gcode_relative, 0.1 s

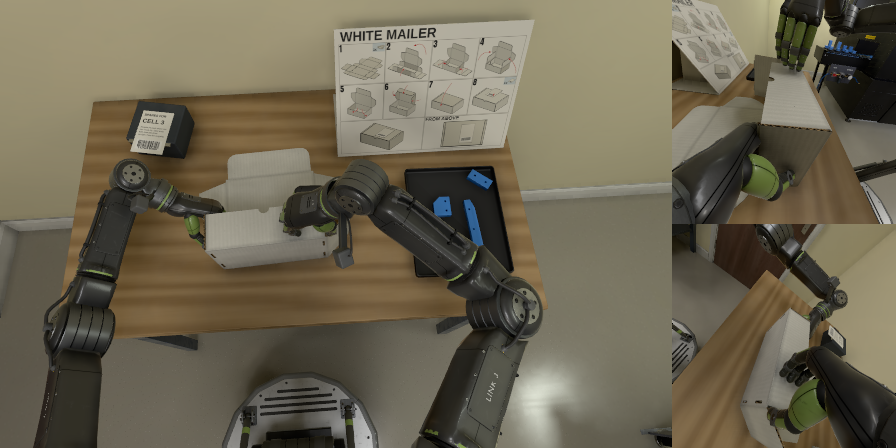R 486 -104 174, 5 -13 -99, 18 98 -12, 46, tips 15 16 125, 21 78 125, 4 77 125, -12 78 121, -28 80 109. L 502 106 66, -66 -19 -73, -31 95 3, 5, tips 16 -36 123, 21 -55 123, 4 -58 123, -12 -62 122, -27 -67 109. Base. Camera 207 -127 938, 35 -3 -93, -7 -100 0

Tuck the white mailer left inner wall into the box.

T1 G91 G1 X0.0 Y0.0 Z0.0 A0.0 B0.0 C0.0 S41.7
T1 M100 (thumb) 0.0 0.1 -1.0
T1 M100 (index) -0.3 2.0 -0.3
T1 M100 (middle) 0.0 1.8 0.0
T2 G91 G1 X0.0 Y0.0 Z0.0 A0.0 B0.0 C0.0 S0.0
M100 (base) 0.0 0.1 0.0
